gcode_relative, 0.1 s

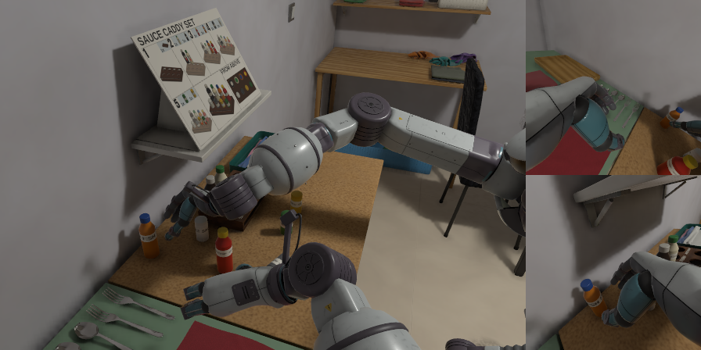R 1003 122 101, 57 34 -75, 51 -86 0, 62, tips 21 17 153, 30 99 155, 6 99 155. L 757 340 182, 54 -46 -70, -64 -77 1, 61, tips 21 -17 154, 30 -98 155, 6 -98 154. Base. Camera 488 792 768, 30 -79 -53, -94 -35 0

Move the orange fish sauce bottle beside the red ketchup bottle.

T1 G91 G1 X2.1 Y1.4 Z-1.2 A0.0 B0.0 C0.0 S62.6
T2 G91 G1 X-0.7 Y1.2 Z-0.2
